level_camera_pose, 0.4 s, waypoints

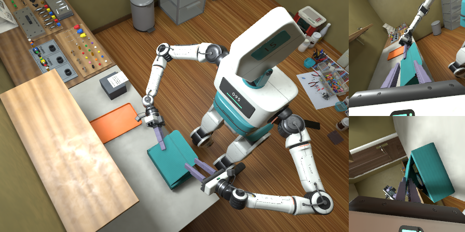R 2 1213 444, 35 17 -92, 43 85 32, 8. L 129 1119 334, -63 41 66, 77 36 52, 49. Base. Camera 2120, 4 89 46, 100 -4 0
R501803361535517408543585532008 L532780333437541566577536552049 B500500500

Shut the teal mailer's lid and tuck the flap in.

R501804361535517408543585532000 L522781353433536565573548548049
